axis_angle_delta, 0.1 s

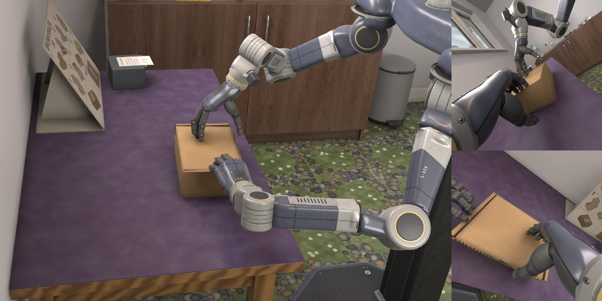R 504 -121 97, -13 12 -98, 99 -9 -14, 93, tips 15 -5 124, 21 99 126, 5 106 122, -12 100 121, -27 97 106. L 521 67 62, 5 -65 -76, -3 76 -65, 68, tips 15 -5 124, 22 -89 125, 3 -89 125, -12 -88 122, -27 -90 109. Base. Camera 859 1230 876, -23 -83 -51, -97 23 7

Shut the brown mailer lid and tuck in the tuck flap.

right position: -0.4 0.1 0.9; rotation: 0.13 0.99 0.00 4.8; gripper: 8.5; thumb: 0.0 0.0 0.0; index: 0.0 0.0 0.0; middle: -0.1 -1.5 0.6; ring: 0.0 0.0 0.0; little: -0.1 0.2 -0.1
left position: 0.2 0.2 0.3; rotation: 0.91 0.41 -0.05 2.6; gripper: 5.3; thumb: 0.0 -0.1 0.0; index: -0.1 0.1 0.0; middle: 0.1 2.9 -0.6; ring: 0.0 0.0 0.0; little: 0.0 0.0 0.0
base: 0.0 0.0 0.0
